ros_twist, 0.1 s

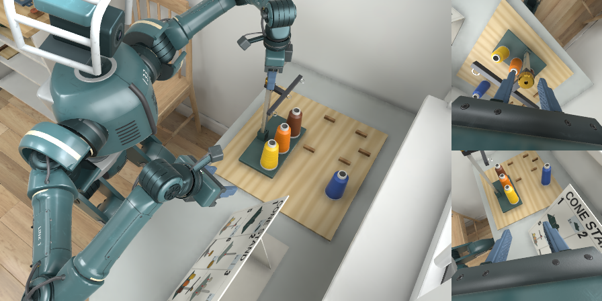R 413 -109 1065, 27 61 -75, 91 -41 -1, 60. L 400 255 1056, -1 0 -100, -32 95 1, 43. Base. Camera 600 -490 1770, -24 53 -81, 91 41 -1

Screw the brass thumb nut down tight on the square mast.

right_twist: {linear: {x: 0.000, y: 0.000, z: 0.000}, angular: {x: 0.00, y: 0.00, z: 0.00}}
right_gripper: {position: 0.060}
left_twist: {linear: {x: 0.000, y: 0.000, z: 0.000}, angular: {x: 0.01, y: 0.00, z: 2.06}}
left_gripper: {position: 0.043}
cmd_vel: {linear: {x: 0.000, y: 0.000}, angular: {z: 0.00}}
